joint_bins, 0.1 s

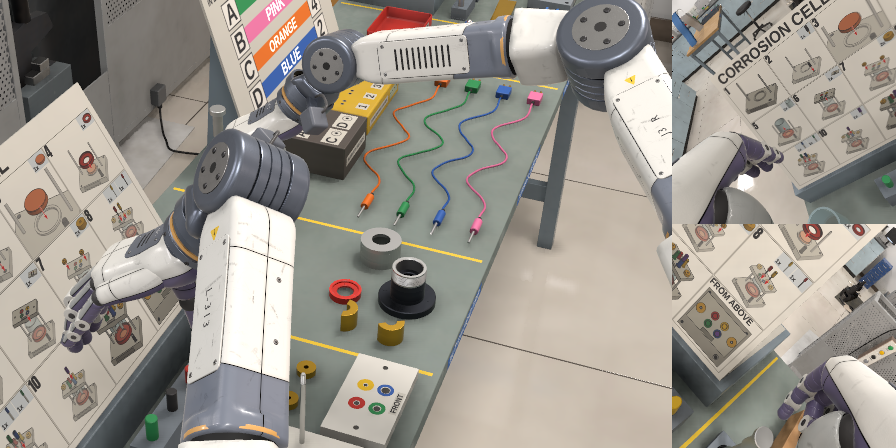R joints -53 121 29 66 134 -39 -25, 633 -535 175, 0 0 -100, 99 16 0, 17, tips 15 24 124, 15 69 125, 6 43 74, -10 40 66, -21 39 59. L joints 89 -5 -63 74 44 -103 64, 599 -114 300, 0 0 -100, -100 0 0, 96, tips 15 12 123, 21 -106 124, 4 -106 125, -13 -107 122, -28 -104 102. Torso joints 654. Base. Camera 269 607 977, 18 -80 -57, -97 -24 3

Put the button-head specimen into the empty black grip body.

128 128 128 128 128 128 128 57 128 128 128 128 128 128 128 128 128 128 128 128 128 128 128 128 128 128 128 128 128 128 255 128 128 128 128 128 128 128 128 128 128 128 128 128 128 128 128 128 128 128
